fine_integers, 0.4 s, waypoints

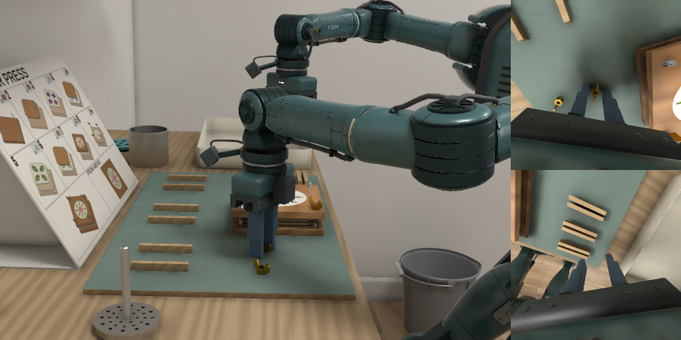R 457 -241 109, 0 0 -100, 58 -82 0, 36. L 513 153 21, -1 0 -100, -50 -86 0, 26. Base. Camera 530 1041 392, 0 -96 -27, -100 0 2
45660,-24130,10864,29924,9490,9,3614,51288,15295,2109,-30305,8162,105,2619,0,0,0

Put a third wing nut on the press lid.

45653,-24127,10864,29926,9464,12,3614,51295,15304,2118,-30377,8176,22,207,-6,-2,0
